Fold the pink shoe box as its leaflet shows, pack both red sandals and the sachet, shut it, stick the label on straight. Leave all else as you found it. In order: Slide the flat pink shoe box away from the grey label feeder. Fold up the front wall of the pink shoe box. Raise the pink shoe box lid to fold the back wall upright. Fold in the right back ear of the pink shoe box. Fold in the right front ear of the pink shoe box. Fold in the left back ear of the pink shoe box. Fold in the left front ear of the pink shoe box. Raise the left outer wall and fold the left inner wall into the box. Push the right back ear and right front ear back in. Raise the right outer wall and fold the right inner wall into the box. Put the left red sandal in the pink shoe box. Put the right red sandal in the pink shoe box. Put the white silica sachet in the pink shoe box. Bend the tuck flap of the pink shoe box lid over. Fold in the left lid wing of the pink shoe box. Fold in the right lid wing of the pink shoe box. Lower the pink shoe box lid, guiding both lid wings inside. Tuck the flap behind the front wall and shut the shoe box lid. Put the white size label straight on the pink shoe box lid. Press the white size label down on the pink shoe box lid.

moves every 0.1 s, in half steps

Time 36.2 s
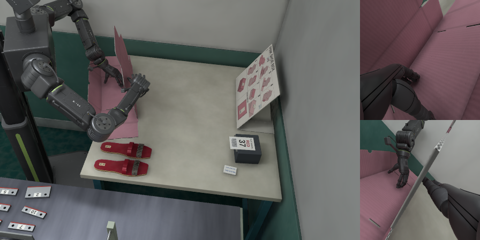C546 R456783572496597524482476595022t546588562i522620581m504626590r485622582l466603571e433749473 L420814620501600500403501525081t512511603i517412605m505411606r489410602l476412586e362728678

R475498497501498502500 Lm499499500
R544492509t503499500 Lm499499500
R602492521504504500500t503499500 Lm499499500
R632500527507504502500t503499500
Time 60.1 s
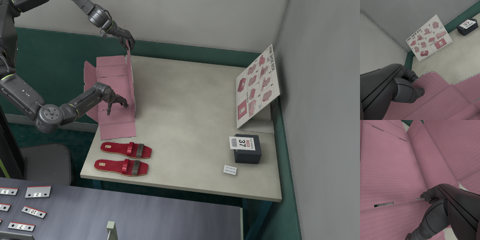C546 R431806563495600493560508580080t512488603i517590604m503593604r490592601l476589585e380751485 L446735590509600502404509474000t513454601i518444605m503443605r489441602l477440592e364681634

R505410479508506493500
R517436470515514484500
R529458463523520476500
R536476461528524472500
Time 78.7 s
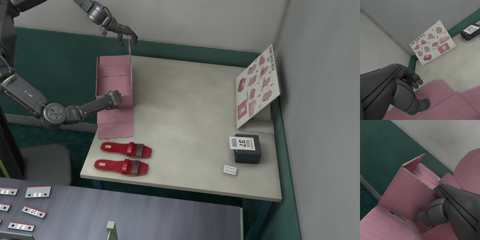C546 R424810574487597519491480598000t512537604i518545606m503548606r489539602l477541592e380758496 L448728590514599503405514474041t513481605i518427606m503428606r489427602l476426592e363680634

L450430527501512491500t499524501i500484500m500482500r501485500l500487496
L418460544503518484500t500521499i500490499m500485499r501487500l500489495
L394488559503524480500t500518498i500493499m500491500r500491500
L384512567502528478500m500496500e417470632
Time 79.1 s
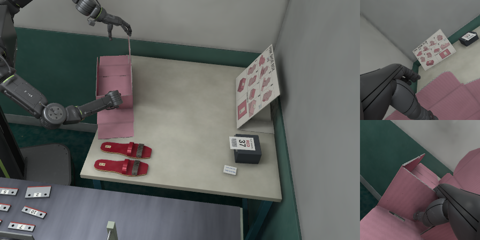C546 R424810574487597519491480598000t512537604i518545606m503548606r489539602l477541592e380758496 L437721597523597503404523483081t513508604i518413605m503411605r489411602l476413586e355672645

L386530573502528478500e418490629
Rt512536475m502479486 L406550578501526480500e428516621
L429572583501522485500e442542612
L454590588500518489500e455564601
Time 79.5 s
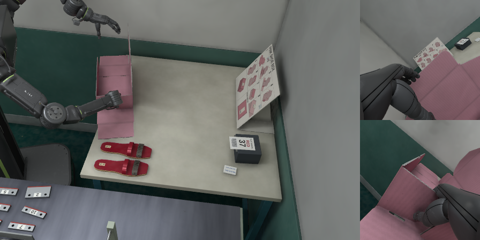C546 R424810574487597519491480598000t512537604i518544605m503548606r489539602l477541592e380758496 L423728609534594500406534497081t513511603i518411604m503410605r489410602l476412586e344672665

L473604592501514491500e462578591
L482610594500512494500e463586584
L487612597502512493500e462590576
L487612597501510491500e454604577
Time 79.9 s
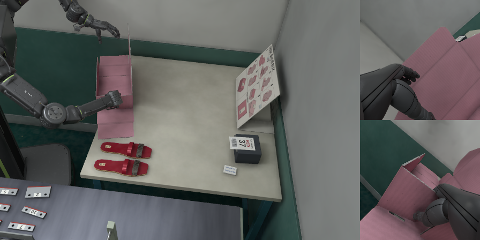C546 R424810574487597518491480598000t512537604i518544605m503548606r489539602l477541592e380758496 L420745623539592497408539503081t513511603i518411604m503410605r489410602l476412586e338685679

L487612597501510491500e448612571
L487612597501510491500
L490606592501510491500
L491580567
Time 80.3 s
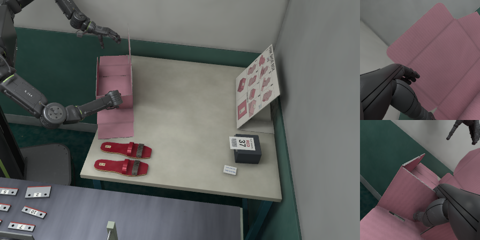C546 R424810574487597518491480598000t512537604i518544605m503548606r489539602l477541592e380758496 L419762638543590495410543509081t513511603i518411604m503410605r489410602l476412586e329702689

hold
L497518516
hold
hold
Ri498474485m502479485
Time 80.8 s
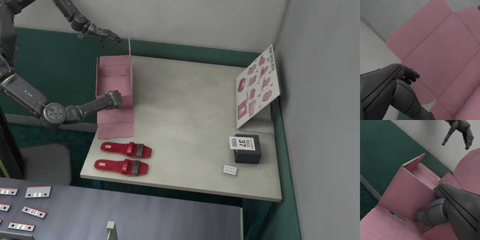C546 R424810574487597518491480598000t512537604i518544606m503547605r489539602l477541592e380758496 L418766641544590495411544509081t513511603i518411604m503410605r489410602l476412586e326707691

hold
hold
L501500497
L503500497
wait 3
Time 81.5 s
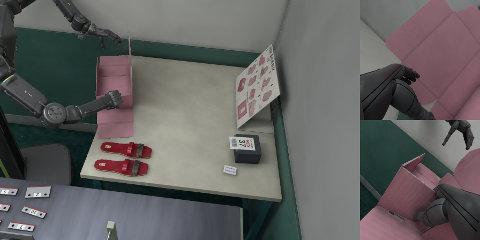C546 R424810574487597518491480598000t512537604i518544606m503547605r489539602l477541592e380758496 L418766641544590495411544509081t513511603i518411604m503410605r489410602l476412586e326707691

hold
Le495510504
Le486536509
Re500500506 Le478562510
Rm502478485 L500502500e476582509
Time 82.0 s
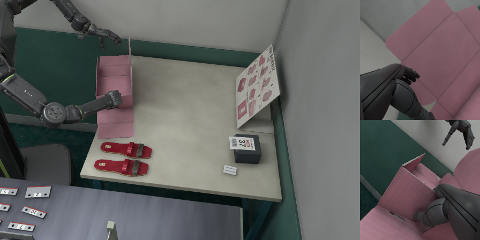C546 R424810574487597518491480598000t512537604i518544606m503547605r489539602l477541592e380757496 L418766641544590495411544510081t513511603i518411604m503410605r489410602l476412586e325711692

Le471584509
Le472586504
Le477588496
Le476590492
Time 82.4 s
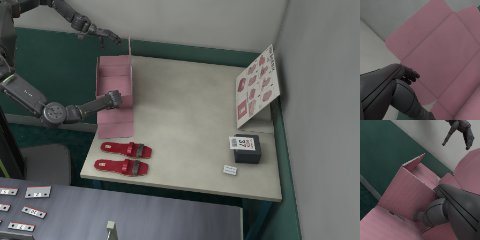C546 R424810574487597518491480598000t512537604i518544606m503547605r489539602l477541592e380758496 L418766641543590495411544510081t513511603i518411604m503410605r489410602l476412586e321724692

Le478588487
Le480588482
Le480594475
Le481600467
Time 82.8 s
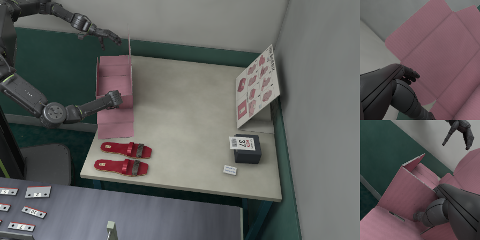C546 R424810574487597518491480598000t512537604i518544606m503547605r489539602l477541592e380758496 L418766641543590495411544510081t513511603i518411604m503410605r489410602l476412586e318738690

Le483606455
Le485610444
Le488614430
Le494618415
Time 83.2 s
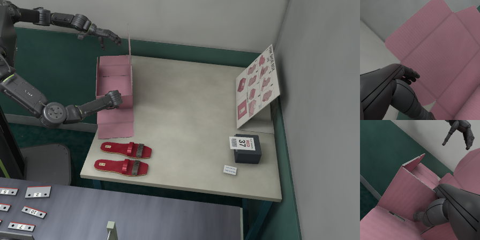C546 R424810574487597518491480598000t512537604i518544606m503547605r489539602l477541592e380757496 L418766640543590495411544510081t513511603i518411604m503410605r489410602l476412586e316754682

Le500618397
Le503596405
L500500504
hold
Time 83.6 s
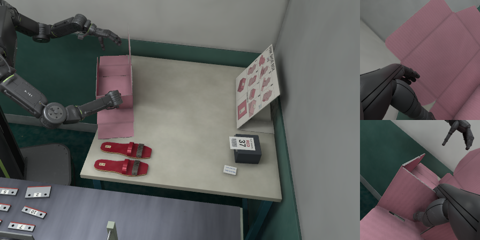C546 R424810574487597518491480598000t512537604i518544606m503547605r489539602l477541592e380758496 L418766641544590495411544510081t513511603i518411604m503410605r489410602l476412586e316770669

L501500502
hold
hold
R499514498 L503524531501508502500
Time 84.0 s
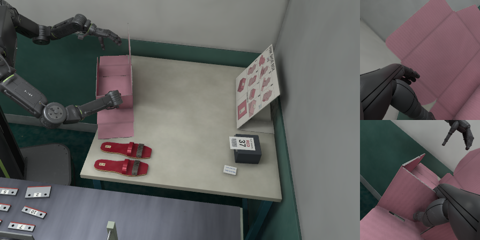C546 R424810574487597518491480598000t512537604i518544606m503547605r489539602l477541592e380758496 L418766641544590495411544510081t513511603i518411604m503410605r489410602l476412586e316771667

R499516498 L507550564501514502500
R499518498 L510572595501520502500e464472546
L512580606501520502500
R499520498t507539471i498475486m501486493 L515582608501520502500
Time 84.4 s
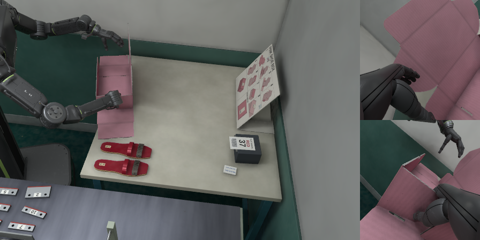C546 R424810574487597519491480598000t512537604i518544606m503547605r489539602l477541592e380758496 L420776654542590491412543519081t513511603i518411604m503410605r489410602l476412586e311767673

L522586603500516500500
L534590584500512500500
R499520498 L545590562
L539570536
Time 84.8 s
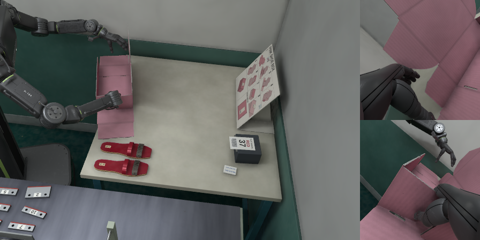C546 R424810573487597519491480598000t511538603i518545606m503549606r489539602l477541592e380758496 L425790667541590488413543525081t513511603i518411604m503410605r489410602l476412586e313764676

hold
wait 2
L502502499
hold
L506502498
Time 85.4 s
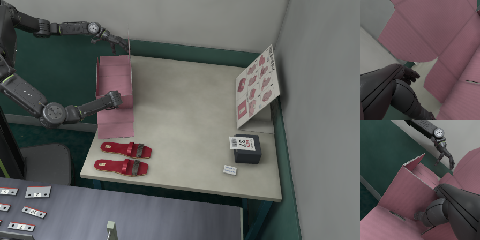C546 R424810573487597519491480598000t511538603i518545606m503549606r489539602l477541592e380758496 L427794668541590488413543525081t513511603i518411604m503410605r489410602l476412586e316764674

L531508497
L555520494
L560538490
L544554486
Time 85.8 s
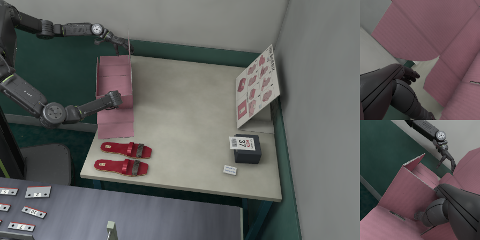C546 R424810573487597519491480598000t511538603i518545606m503549606r489539602l477541592e380758496 L433796668541590488413543525081t513511603i518411604m503410605r489410602l476412586e323765671

L504552483
L468540482
L433524476
L413510467
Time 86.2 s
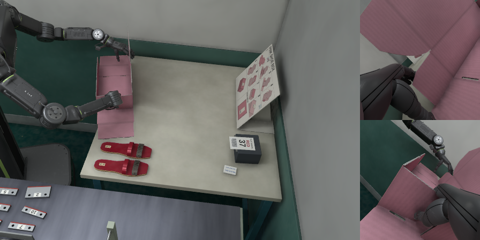C546 R424810573487597519491480598000t511538603i518545606m503549606r489539602l477541592e380758496 L431803665541590488413543525081t513511603i517410604m503410605r489410602l476412586e321767669

L409504447
L417502427
L440502409i501503501
L461500397498496501500
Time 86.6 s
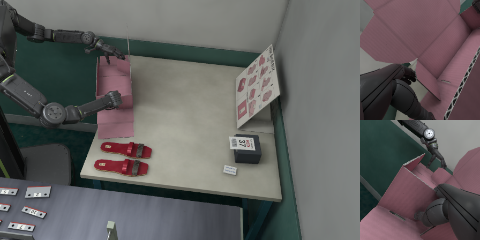C546 R424810573487597519491480598000t511538603i518545606m503549606r489539602l477541592e380758496 L418803655541591489413543525081t513511603i517410604m503410605r489410602l476412586e307771670

L491500390498488501500i501503501
L513500393498478501500
L537500400500474500500
L557500412500470500500
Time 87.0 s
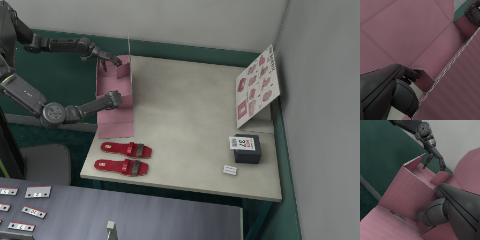C546 R424810573487597519491480598000t511538603i518545606m503549606r489539602l477541592e380758496 L418803639542591492411542517081t513511603i517413605m503410605r489410602l476412586e306780657

L570500431500472500500i502499500
L574502446500476500500i502499499e568512414
L556502468e553500452
Li500499500e532496482
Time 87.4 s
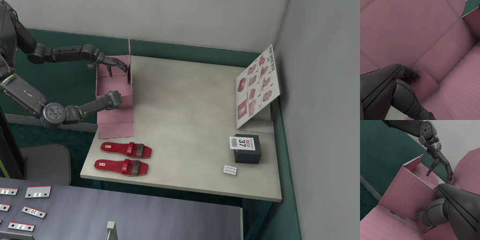C546 R424810573487597519491480598000t511538603i518545606m503549606r489539602l477541592e380758496 L428803630542591497410542505081t513511603i519413604m503411606r489410603l476412586e316784642

L515500494i499498500
L501498502
L476486509500504500500r501499499
R497520499 L449470517500510500500m501498499
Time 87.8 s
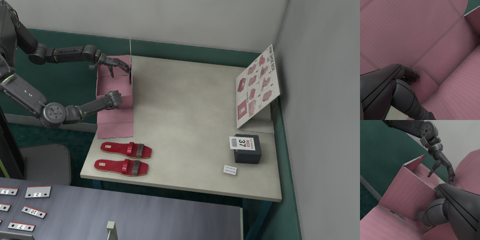C546 R424810574487597519491480598000t511538603i518546606m503549606r489539602l476541592e380758496 L429803629542590498410543504081t513511603i518411604m503411606r489410602l476412586e317784641

L431442522500514500500
L426420524500514500500
L426408526501514502500
L425408533501516502500
